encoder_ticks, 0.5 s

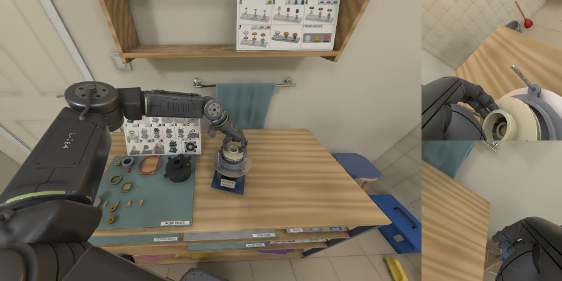R joints 26 109 -4 119 99 -68 29, 418 -384 383, 0 0 -100, 100 0 0, 81, tips 13 -10 103, 18 89 104, 3 90 105, -11 90 102, -24 88 86. L joints 104 35 -112 93 117 -44 -28, 539 62 205, 0 3 -100, -29 96 3, 43, tips 13 -12 105, 20 -67 105, 5 -67 105, -9 -34 55, -18 -33 49. Torso joints 713. Base. Head 18 42. Camera 132 26 610, 71 23 -67, 31 -95 0
2340,3285,2006,3404,3179,1276,2373,81,13,-10,103,18,89,104,3,90,105,-11,90,102,-24,88,86,3235,2452,777,3103,3381,1552,1730,43,13,-12,105,20,-67,105,5,-67,105,-9,-34,55,-18,-33,49,713,0,0,2048,2252,2525

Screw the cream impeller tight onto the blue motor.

2334,3284,2010,3403,3177,1277,2374,81,13,-10,103,18,89,104,3,90,105,-11,90,102,-24,88,86,3394,2356,607,3301,2788,1487,3006,43,13,-12,105,20,-67,105,5,-67,105,-9,-34,55,-18,-33,49,713,0,0,2048,2252,2525
